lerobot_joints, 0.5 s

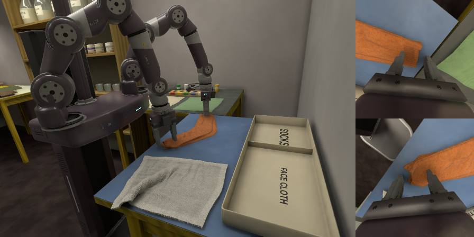R joints -49 26 26 113 1 12 86, 275 59 827, 3 3 -100, 62 78 4, 60. L joints 40 27 29 103 7 22 -29, 332 405 828, 1 -5 -100, -31 95 -5, 51. Torso joints 668. Base. Camera 657 -560 1188, -43 83 -35, 90 43 -9
{"right_j1.pos": -48.9, "right_j2.pos": 25.8, "right_j3.pos": 26.2, "right_j4.pos": 113.4, "right_j5.pos": 1.0, "right_j6.pos": 12.1, "right_j7.pos": 86.3, "right_grip.pos": 64, "left_j1.pos": 40.1, "left_j2.pos": 26.5, "left_j3.pos": 29.5, "left_j4.pos": 103.1, "left_j5.pos": 7.1, "left_j6.pos": 22.3, "left_j7.pos": -28.8, "left_grip.pos": 55, "t1.pos": 667.5, "forward.pos": 0.0, "left.pos": 0.0, "turn_left.pos": 0.0}

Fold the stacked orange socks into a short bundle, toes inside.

{"right_j1.pos": -49.1, "right_j2.pos": 28.2, "right_j3.pos": 27.5, "right_j4.pos": 112.2, "right_j5.pos": 0.5, "right_j6.pos": 9.2, "right_j7.pos": 86.9, "right_grip.pos": 53, "left_j1.pos": 40.2, "left_j2.pos": 29.1, "left_j3.pos": 30.7, "left_j4.pos": 101.6, "left_j5.pos": 8.7, "left_j6.pos": 20.4, "left_j7.pos": -30.5, "left_grip.pos": 45, "t1.pos": 667.5, "forward.pos": 0.0, "left.pos": 0.0, "turn_left.pos": 0.0}
